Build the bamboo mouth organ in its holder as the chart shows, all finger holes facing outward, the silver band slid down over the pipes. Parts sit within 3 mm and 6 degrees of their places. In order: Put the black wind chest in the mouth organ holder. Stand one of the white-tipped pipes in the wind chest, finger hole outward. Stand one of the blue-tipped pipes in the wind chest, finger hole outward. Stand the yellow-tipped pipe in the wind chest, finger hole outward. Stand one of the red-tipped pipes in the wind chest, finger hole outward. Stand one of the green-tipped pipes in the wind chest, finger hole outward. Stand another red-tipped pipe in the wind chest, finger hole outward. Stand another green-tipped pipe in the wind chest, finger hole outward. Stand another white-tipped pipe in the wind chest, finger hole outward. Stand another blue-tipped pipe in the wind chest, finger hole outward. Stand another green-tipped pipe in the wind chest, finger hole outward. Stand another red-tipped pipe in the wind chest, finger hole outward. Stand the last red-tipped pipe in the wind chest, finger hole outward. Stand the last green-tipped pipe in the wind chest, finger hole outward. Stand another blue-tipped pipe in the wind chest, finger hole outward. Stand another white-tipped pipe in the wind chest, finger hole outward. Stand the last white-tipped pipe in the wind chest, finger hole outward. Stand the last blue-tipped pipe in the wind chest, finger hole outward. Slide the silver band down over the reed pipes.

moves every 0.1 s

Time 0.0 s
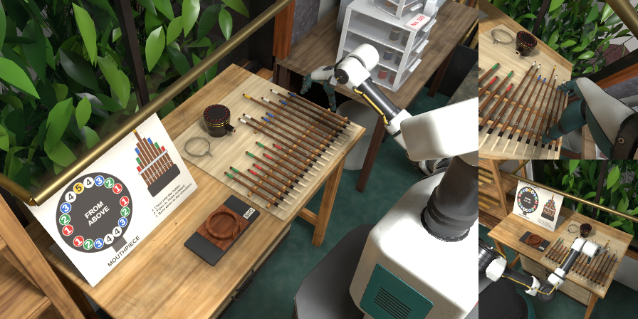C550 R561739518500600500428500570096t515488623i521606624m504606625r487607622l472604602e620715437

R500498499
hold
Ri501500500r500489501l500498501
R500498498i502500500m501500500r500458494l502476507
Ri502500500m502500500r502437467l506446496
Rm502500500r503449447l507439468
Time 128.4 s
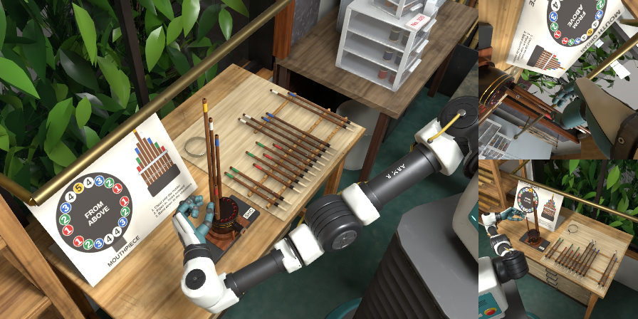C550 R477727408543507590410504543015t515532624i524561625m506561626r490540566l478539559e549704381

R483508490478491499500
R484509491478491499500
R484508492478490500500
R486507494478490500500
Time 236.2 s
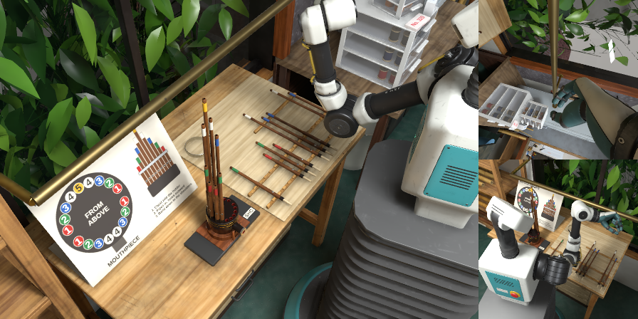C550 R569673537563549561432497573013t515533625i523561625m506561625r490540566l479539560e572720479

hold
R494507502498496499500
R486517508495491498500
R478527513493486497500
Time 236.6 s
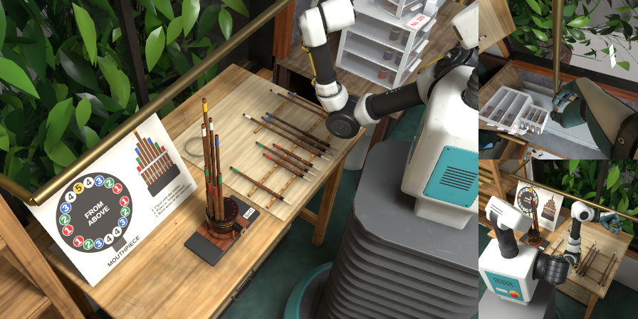C550 R566676539560550563427500569013t515533625i523561625m506561625r490540566l479539560e574722480

R473534515491483497500
R471538514489481497500
R472539511487480497500
R473538508487481497500
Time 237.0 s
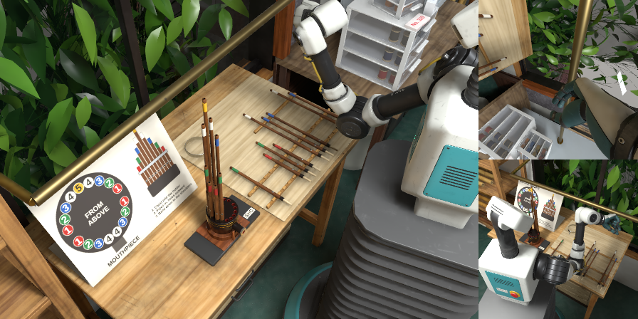C550 R554693545545557568412514546013t515533625i523561625m506561625r490540566l479539560e584727484

R475537505487481497500
R477535503486481497500
R478534502485481497500
R479533502485481497500
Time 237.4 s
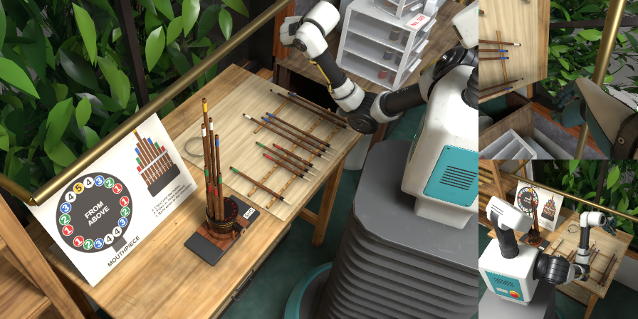C550 R543709548531569566405526517013t515533625i523561625m506561625r490540566l479539560e593728491

R480531501485482497500
R481529501484482498500
R482527501484482499500
R485526500484482499500
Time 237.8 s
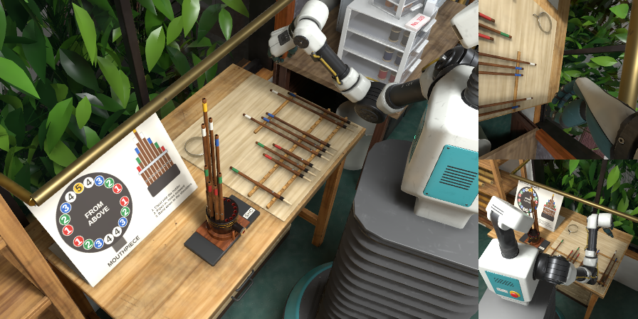C550 R534723548518581555406531486013t515533625i523561625m506561625r490540566l479539560e600725499

R488526500483483500500
R491525499483483501500
R494524498483483502500
R497524497482483503500
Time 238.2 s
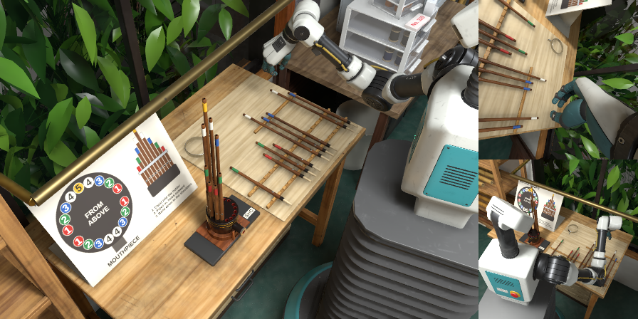C550 R530735548507593537413524457013t515533625i523561625m506561625r490540566l479539560e605720507

R500524497482485504500
R502525495482485505500
R504525493482485506500
R506526490482486507500
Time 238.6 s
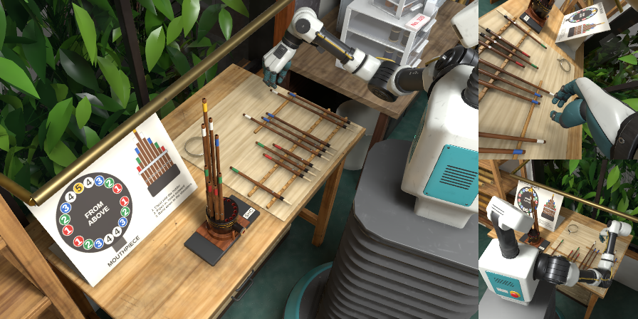C550 R530747545496599512425505434013t515533625i523561625m506561625r490540566l479539560e610717512

R508527488482487507500
R507529485483488507500
R504528484486490506500
R502525487492493504500
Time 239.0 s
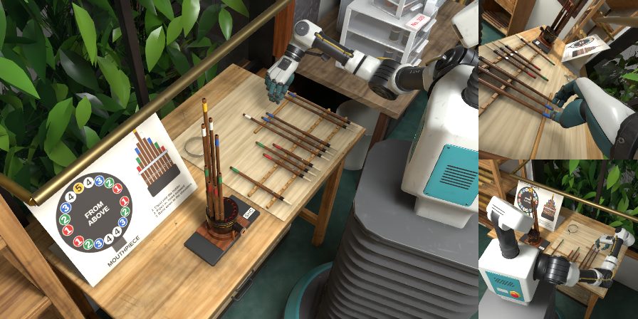C550 R532760539487598486438481424013t515533625i523561625m506561625r490540566l479539560e609716512

R500519492
R500511496499499500500
R500506497
hold
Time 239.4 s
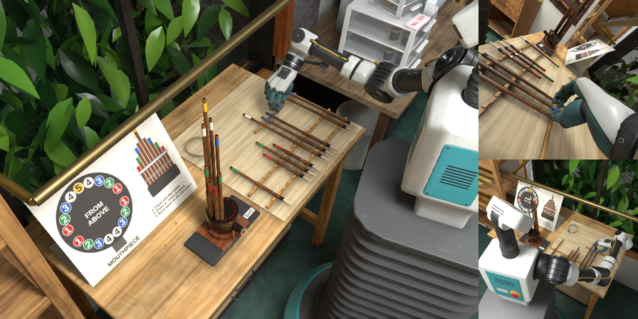C550 R532766536486597482441477423013t515533625i523561625m506561625r490540566l479539560e607717511

hold
hold
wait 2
R501498500
hold
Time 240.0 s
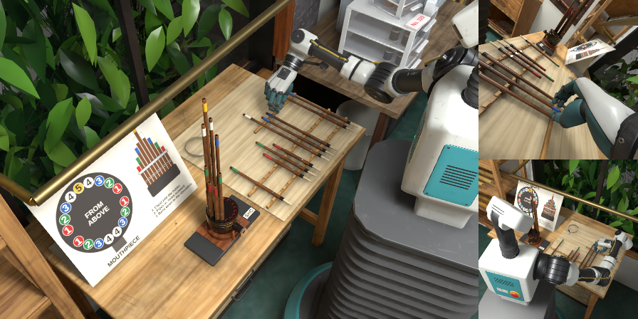C550 R532766537486597482440477423013t515533625i523561625m506561625r490540566l479539560e606717511

hold
hold
R500505498
R500512497
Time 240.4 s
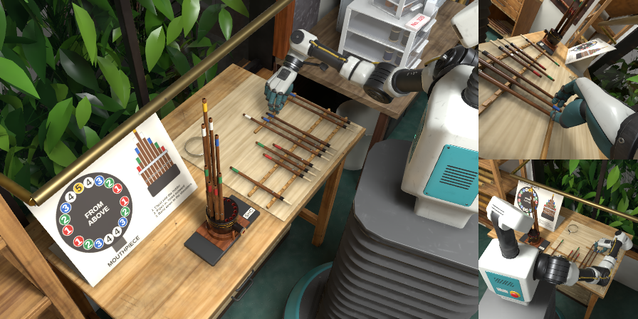C550 R532767537486597482440478423013t515533625i523561625m506561625r490540566l479539560e606717510

R500516496500500501500
R500515497
R500513497
R500510497
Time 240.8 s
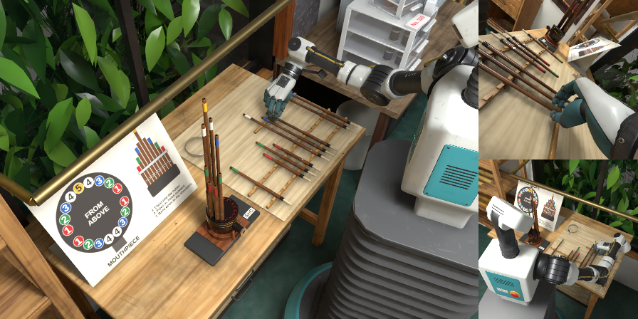C550 R532775536486597482441477423013t515533625i523561625m506561625r490540566l479539560e604718509

R500507497
R500503498
hold
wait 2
Rt500506500i500496500m500496500
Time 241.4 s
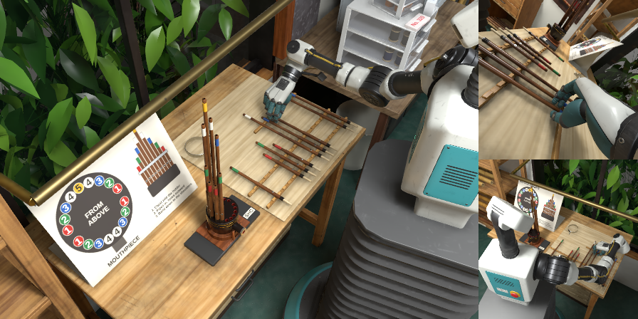C550 R531777536486597482441477423013t515533625i523561625m506561625r490540566l479539560e602718508

hold
Rt500506500i500496500m500496500
Rt500501499i500499500m501500500
Rt500506498i500498499m500498499l500500499
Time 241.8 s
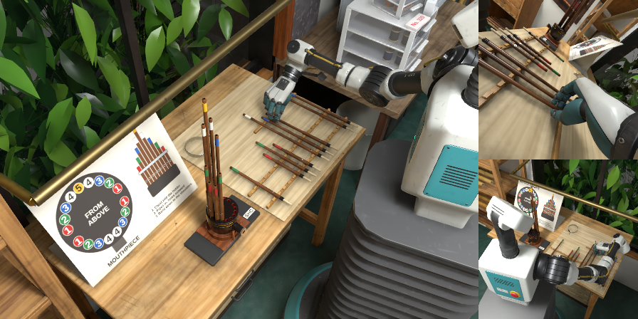C550 R531777536486597482441477423007t515536625i524558626m507558625r490540566l479539560e603718508

R501498499t501511496i499496498m500496498r500500497l500500497
Rt501515495i499494498m499494497l501500497
Rr500500497
Rt501513496m499494497r500500497l501501498
Rl501500498
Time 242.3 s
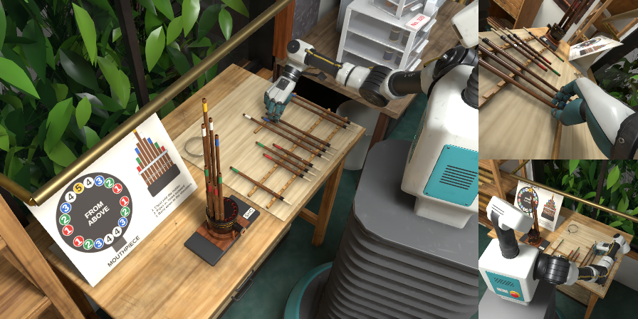C550 R532777536486597482441477423005t515538624i524558625m506558625r490540562l479540556e603718508

Rr500500497l500500498
Rr500500497l500500498
hold
Rr500501498l500501498
hold
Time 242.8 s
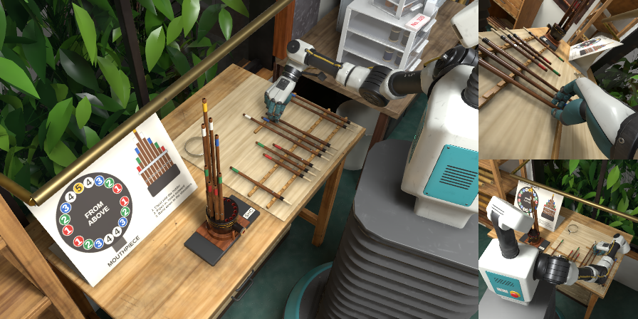C550 R532777536486597482441477423005t515538624i524558625m506558625r490540559l479540553e603718508

R501491498
R501479498i498493497r500501499l500501498
R501471501501501499500
R501468505504502499500
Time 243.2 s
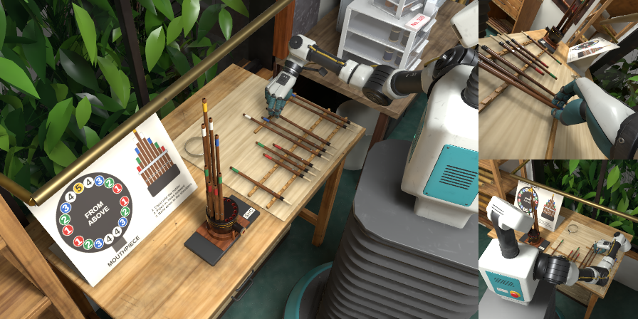C550 R532770536486597483440478423005t515538624i523557625m506558625r490541557l478541551e606718509

R500468511509503498500t502513495i499494498r499501499
R500468516515504496500
R499467517519505494500
R499467516520507494500r500502499
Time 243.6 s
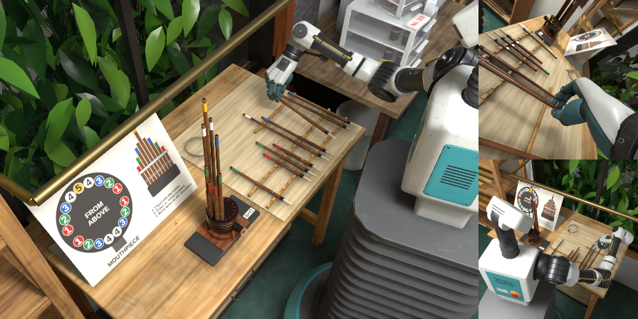C550 R532757543491600503435496424005t515538624i523558625m506557624r490542556l478541551e609717512

R499467513521508494500
R501468510521508495500
R502467508521509495500
R504467506521510496500
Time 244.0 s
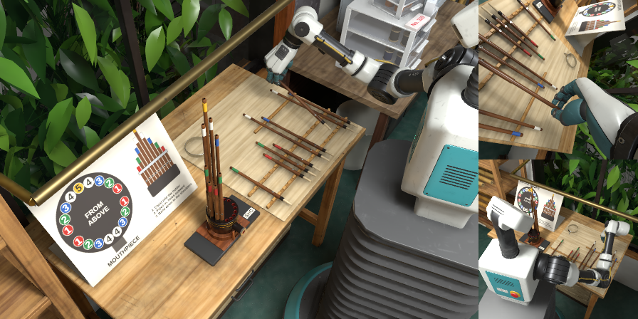C550 R532744550500594533427523436005t515538624i523558625m506557624r490543556l478541551e609719510

R506467504521511497500
R509466503521511497500
R512466501520512498500
R515465499520512499500
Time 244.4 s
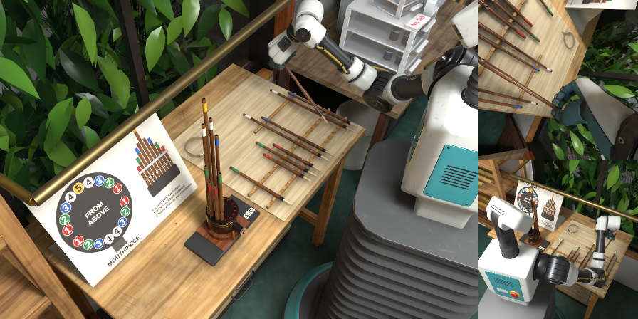C550 R535731553510582556420540455005t515538624i523558625m506557624r490543556l478541551e605722505

R518465498519513500500
R520465498519514500500
R522466497519514501500
R523467495519514502500
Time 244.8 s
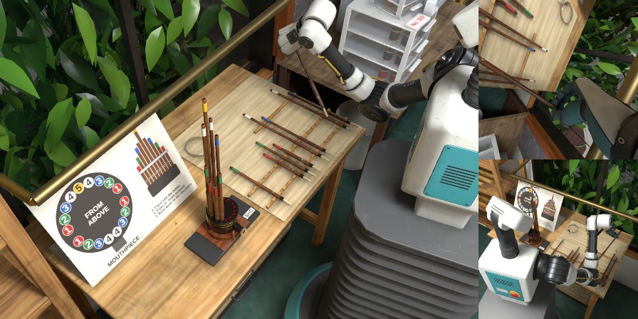C550 R545714553523562575413548488005t515538624i523558625m506557624r490543556l478541551e602726499

R525467494518515503500
R527467494517516503500
R530466492517516503500t501512496
R532464490517516503500
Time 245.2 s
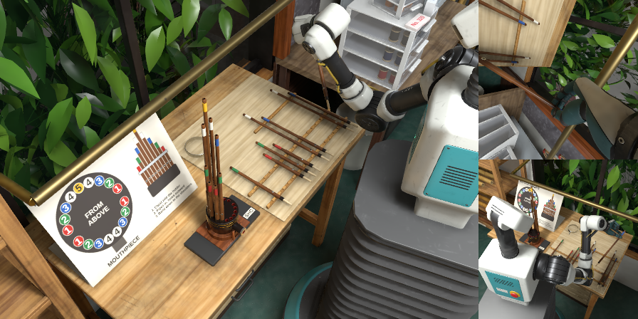C550 R557700551538544581411542519005t515538624i523558625m506557624r490543556l478541551e598729492

R533463488517517503500
R534462486516518504500
R535463484514517504500
R537464483513516503500
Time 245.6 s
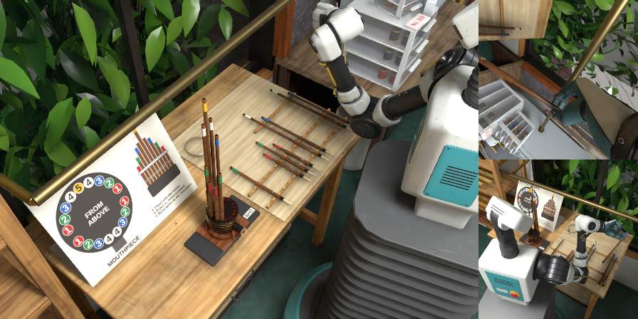C550 R570686547553531579416530545005t515538624i523558625m506557624r490543556l478541551e593730487

R531470485511513503500
R520478489508510502500
R510486494505507500500
hold
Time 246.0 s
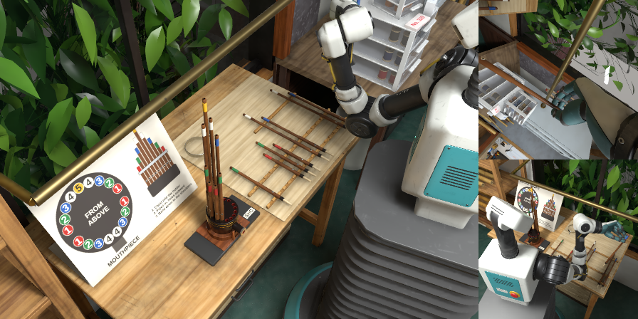C550 R582675541565523572424518563005t515538624i523558625m506557624r490543556l478541551e590729486

hold
hold
hold
R501498498
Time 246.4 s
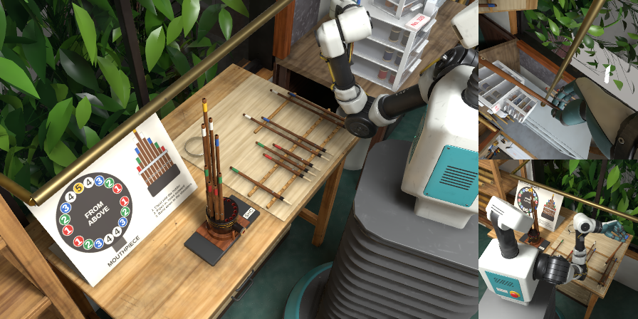C550 R582675541567522571425519564005t515538624i523558625m506557624r490543556l478541551e590729486

hold
Rt500512496m500495499 B500504501
B501511504
B502520507
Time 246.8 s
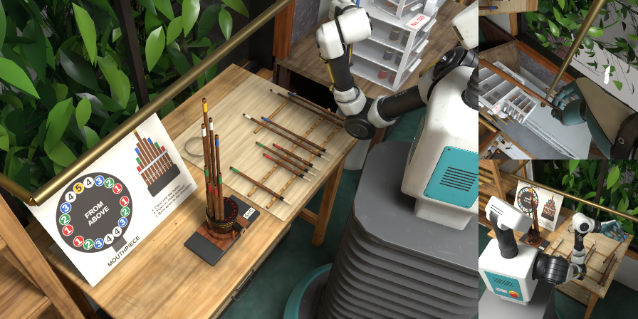C550 R581675539566522572425519563005t515538624i523557625m506557625r490543556l478541551e588729484

B502529510
B502537512
B503544514
B503550516
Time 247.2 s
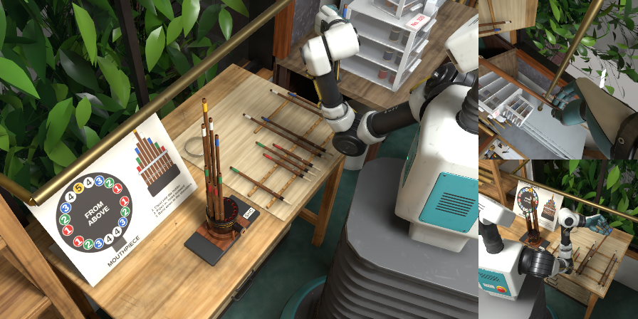C550 R568675521563522574422519560005t515538624i523557625m506557625r490543556l478541551e578729468

B503556518
B504561520
B504565521
B504567522
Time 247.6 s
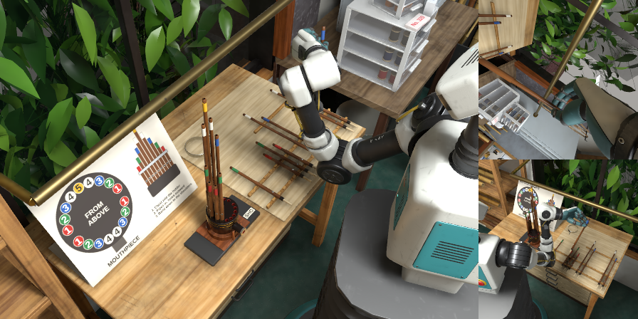C550 R549675494559522578419519556005t515538624i523557625m506557625r490543556l478541551e564729443

B504570523
B504571524
B504571524
B504569523
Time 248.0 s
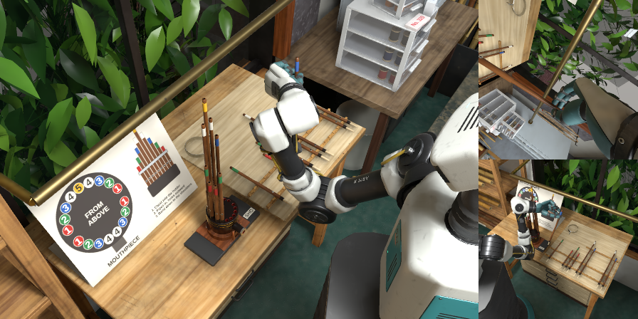C550 R531675462553522582415519550005t515538624i523557625m506557625r490543556l478541551e550729413

B504567522
B504563520
R501499499500500501500 B503559519
R501499501 B503555518
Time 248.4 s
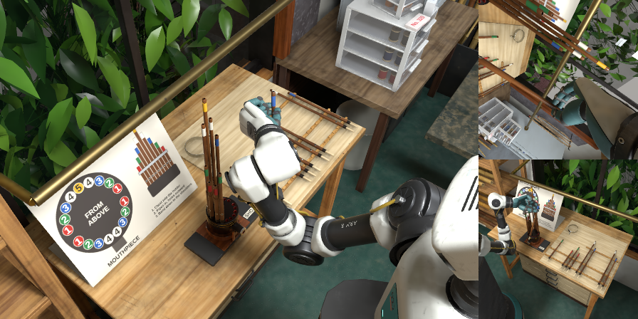C550 R516675432548522585412518544005t515538624i523557625m506557625r490543556l478541551e538729385

B503547516
B503541514
B502533511
R502499501m500494497 B502526508
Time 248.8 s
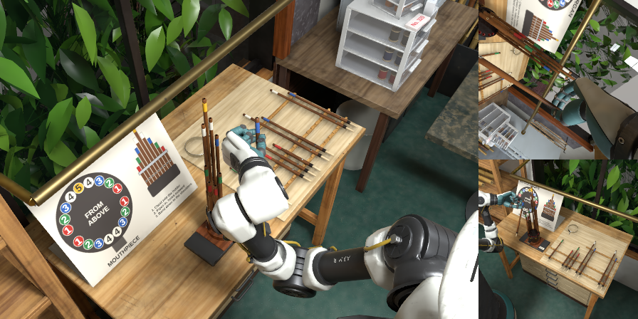C550 R508675413544522587411518541005t515538624i523557625m506557625r490543556l478541551e531729365

B501518506
B500509503
hold
hold
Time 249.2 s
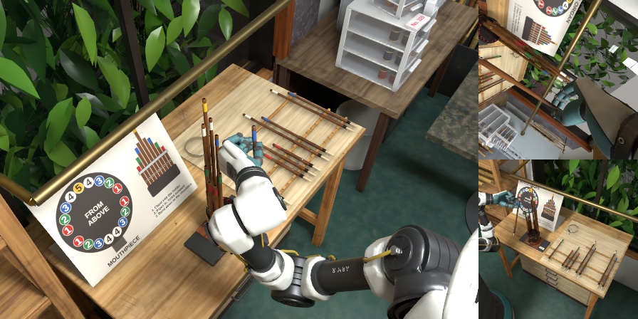C550 R507675410544522587410518540005t515538624i523557625m506557625r490543556l478541551e530729360

hold
hold
hold
hold
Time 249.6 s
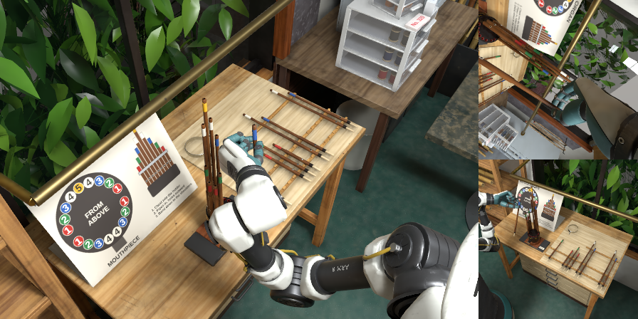C550 R507675410544522587410518540005t515538624i523557625m506557625r490543556l478541551e529729359

hold
hold
R499499499
R492498499500504500500
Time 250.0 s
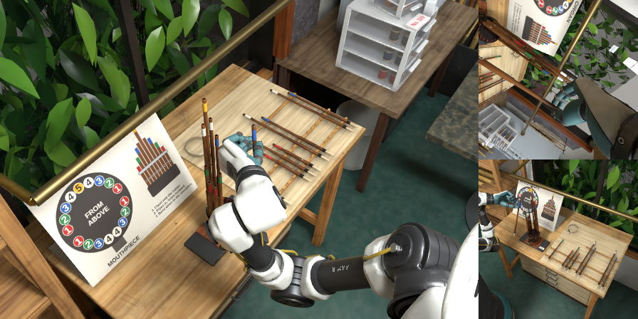C550 R506675410544522587411518541005t515538624i523557625m506557625r490543556l478541551e529729359

R483498499500508501500
R472499499500511501500
R465500500500514500500
R460501499501516500500
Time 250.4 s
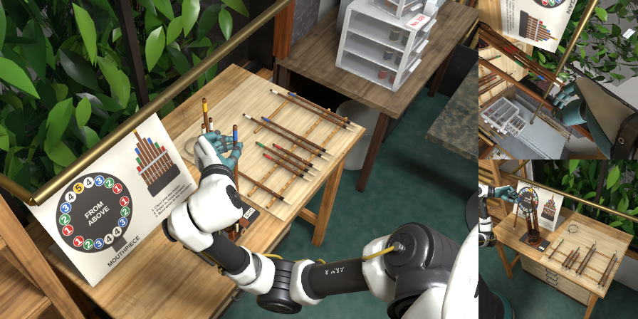C550 R496675410557523579418518554005t515538624i523557625m506557625r490543556l478541551e522725354

R460502499502516500500
R461504500504514500500
R462506502505513500500
R464509503506512499500
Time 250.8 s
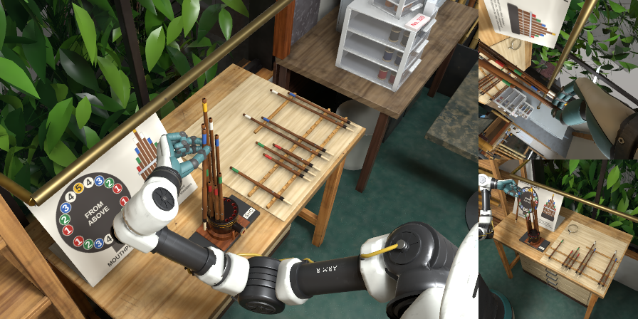C550 R478678410575519564434514573005t515538624i523557625m506557625r490543556l478541551e512717351

R466511503507511499500
R469514503507510499500
R472517504508509499500
R478521506508507500500
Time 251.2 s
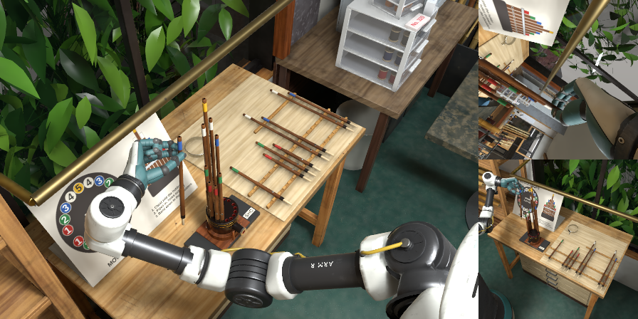C550 R465684411584511554446506584005t515538624i523557625m506557625r490543556l478541551e506709351

R486523508508506500500
R497519508506503500500
R505514507503501500500
R506508504
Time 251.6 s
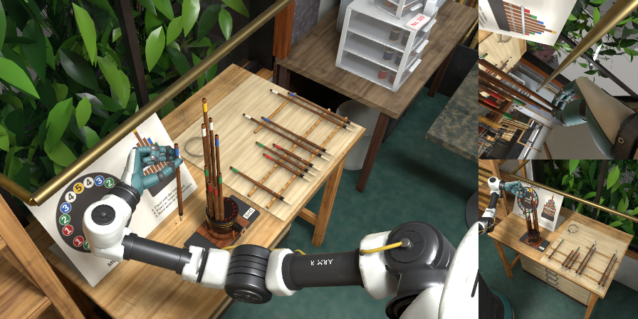C550 R463692415586507550450500586005t515538624i523557625m506557625r490543556l478541551e506708353

R504503501
R502500499
hold
R501499499
hold
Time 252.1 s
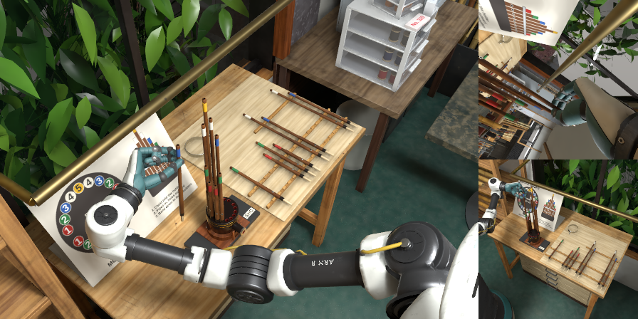C550 R464693415586507551449500586005t515538624i523557625m506557625r490543556l478541551e507709354

hold
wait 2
R502498498
hold
R501498498t502512496
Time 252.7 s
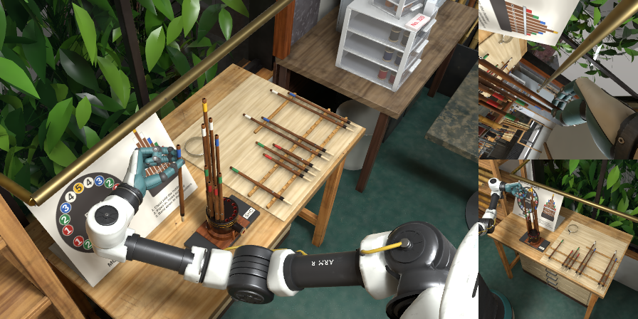C550 R464693415586507551449500586005t515538624i523557625m506557625r490543556l478541551e507710354

hold
hold
R505499504501500498500
R509499510502500496500
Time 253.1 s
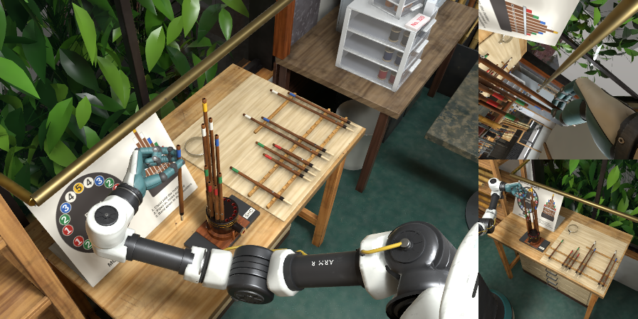C550 R464693416586506551449501586005t515538624i523557625m506557625r490543556l478541551e507710354

R512500514502500495500
R512500515501501495500
R511500513501501495500
R511500511501500495500
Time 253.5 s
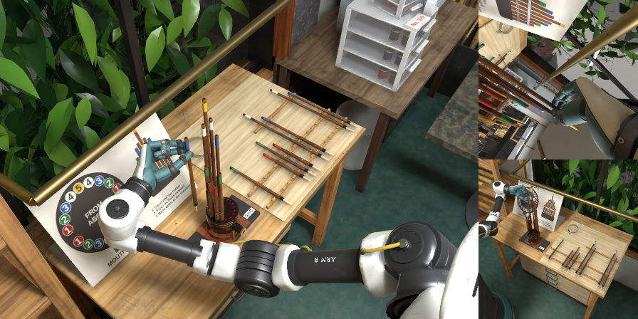C550 R469694422587499550450503587005t515538624i523557625m506557625r490543556l478541551e511712359

R511501506501500497500
R511502502
R509501499
R506501498
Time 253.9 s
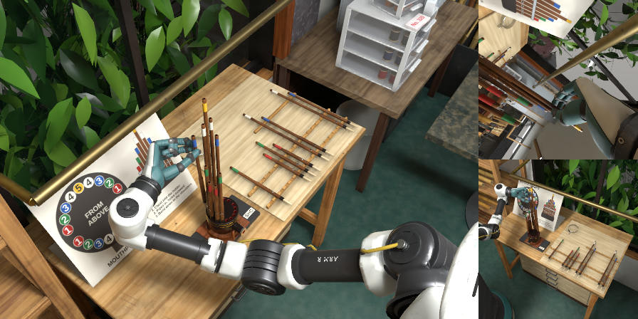C550 R473695424587496550450503587005t515538624i523557625m506557625r490543556l478541551e514716361

hold
R501498499
hold
hold
R501499499499500499500
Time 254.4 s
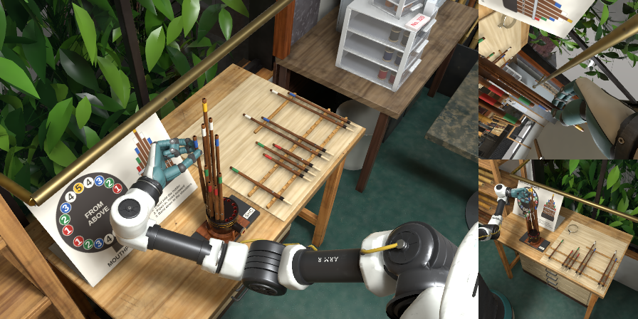C550 R473696424587496550450504587005t515538624i523557625m506557625r490543556l478541551e515716361

R502499499498500498500
R502499499
hold
hold
R501499499500502500500
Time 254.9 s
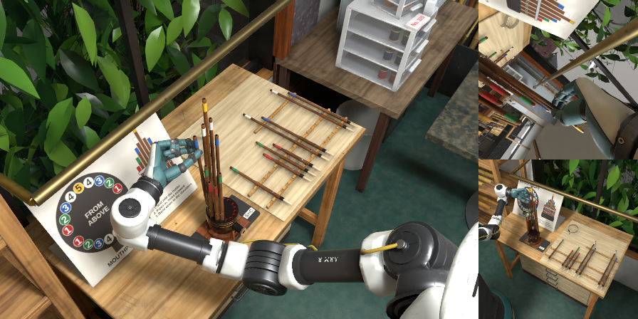C550 R473696425587495550450506587005t515538624i523557625m506557625r490543556l478541551e515716361

R501500500501503500500
R501501500501503500500
R501502499t500512496
hold
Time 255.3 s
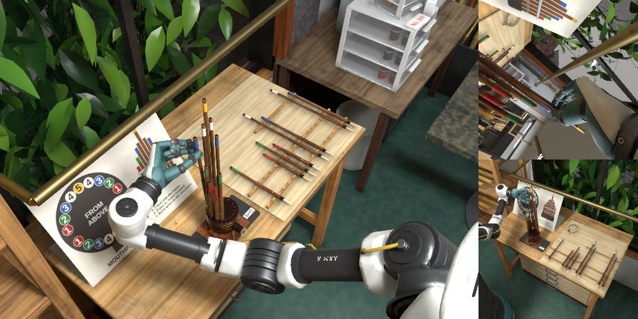C550 R473697425588495547454505588005t515538624i523557625m506557625r490543556l478541551e514715361

hold
hold
R501502498
R501504498501499501500
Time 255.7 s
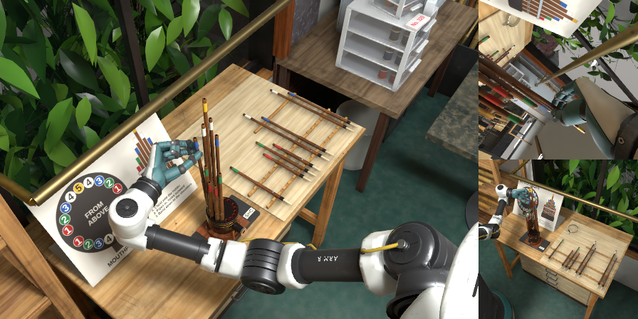C550 R473697425588495547454505588005t515538624i523557625m506557625r490543556l478541551e514715361

R503505498501499502500
R506504498
R507506498500500502500
R507507497501500503500
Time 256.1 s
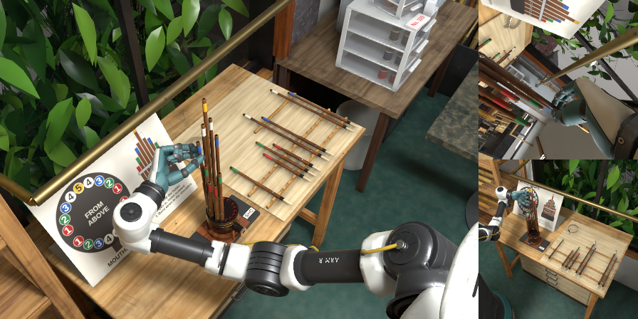C550 R475701424588496547453504588005t515538624i523557625m506557625r490543556l478541551e516718361

R505507498
R503507498
hold
R501500499
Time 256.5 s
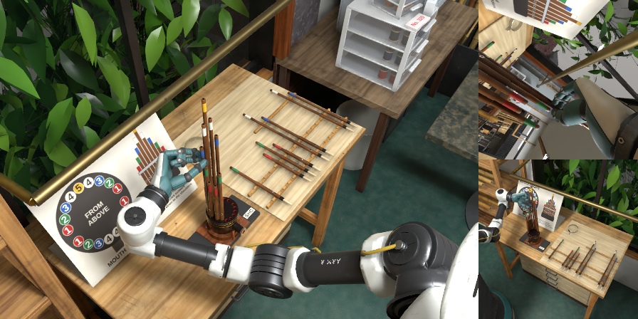C550 R476704424588498547453502588005t515538624i523557625m506557625r490543556l478541551e518719360

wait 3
Rt500506498i500497499m500497499
Rt499500500i500499500m500499500
Rt500498500i500502500m500502500
Rt500497500i500504500m500504500
hold
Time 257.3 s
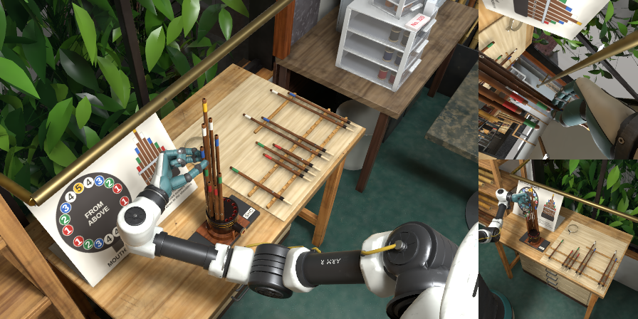C550 R476704424588498547453502588009t514535625i523559625m506559625r490543556l478541551e518719360

Rt500498500i500502500m500501500r500499501l500500501
Ri500499500m500501500r500500503l500499501
Ri500499500r500498505l500498505
Ri501500500r500499503l500499503
